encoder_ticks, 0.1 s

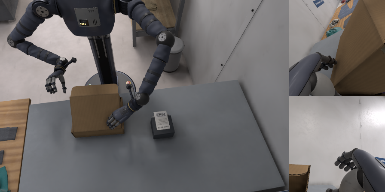R joints 3 51 -60 125 -81 -71 134, 450 -186 186, 91 24 -33, 40 -41 82, 57, tips 15 10 124, 21 83 125, 4 83 125, -13 83 121, -27 86 109. L joints 90 34 -123 71 -18 31 104, 616 123 110, 1 -22 -98, -42 89 -20, 94, tips 15 7 125, 21 -102 125, 4 -101 125, -13 -102 122, -28 -101 104. Torso joints 798. Base. Camera 1089 205 1196, -49 7 -87, 9 100 3
2088,2632,1367,3466,1124,1238,3576,57,15,10,124,21,83,125,4,83,125,-13,83,121,-27,86,109,3068,2434,648,2856,1849,2398,3228,94,15,7,125,21,-102,125,4,-101,125,-13,-102,122,-28,-101,104,798,0,0,2048

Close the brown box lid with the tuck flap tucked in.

2123,2684,1390,3544,1261,1303,3462,57,15,11,124,21,83,125,4,83,125,-13,83,121,-27,86,109,3069,2431,644,2854,1846,2400,3229,92,15,7,125,22,-98,126,4,-101,125,-13,-101,122,-27,-101,104,798,0,0,2048
